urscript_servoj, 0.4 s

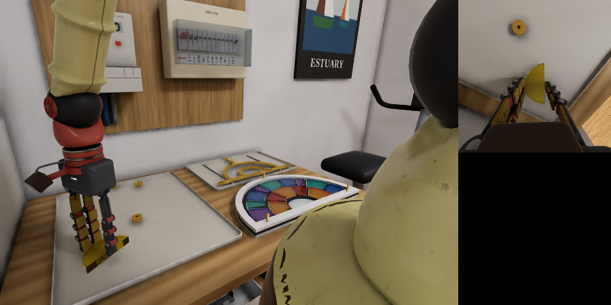R joints -8 21 41 90 1 28 85, 557 75 37, 0 0 -100, -98 -22 0, 46. Torso joints 292. Base. Camera 92 251 361, 57 -76 -30, -80 -60 0
servoj([-0.1375, 0.3637, 0.7084, 1.5784, 0.0101, 0.4889, 1.4812])
rq_move(166)
set_torso([0.292])
set_base([0.000, 0.000, 0.0000])

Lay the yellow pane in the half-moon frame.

servoj([-0.0340, 0.2368, 0.7171, 1.6929, 0.0079, 0.4907, 1.4519])
rq_move(175)
set_base([0.000, 0.000, 0.0001])
